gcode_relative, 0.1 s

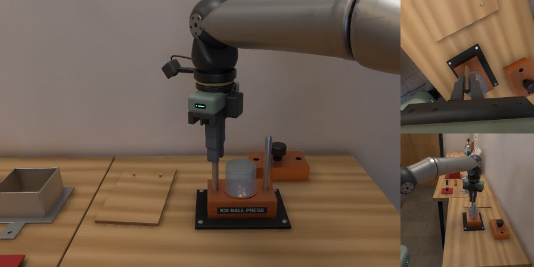R 529 299 124, 0 0 -100, 91 -41 0, 11. Base. Camera -30 305 409, 91 3 -40, 3 -100 -2

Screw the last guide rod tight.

G91 G1 X-0.4 Y0.1 Z-0.1 A0.0 B0.0 C-11.9 S0.0
